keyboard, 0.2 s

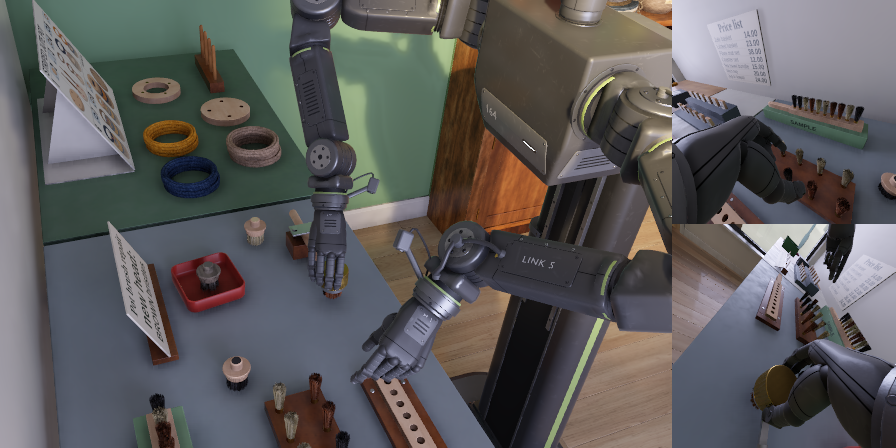R 41 787 893, 0 100 0, 2 0 -100, 47, tips 12 9 105, 18 69 106, 3 68 106, -11 62 102, -23 65 92. L 75 678 596, -52 84 16, 29 -1 96, 29, tips 13 -11 104, 13 -68 105, 5 -36 62, -9 -34 55, -18 -33 50. Base. Camera 1707, 3 60 80, 100 -6 0

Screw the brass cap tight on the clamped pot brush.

R> e8 x17 thumb 4 27 -14 index -1 -15 -4 middle 0 -8 -2 L> x1
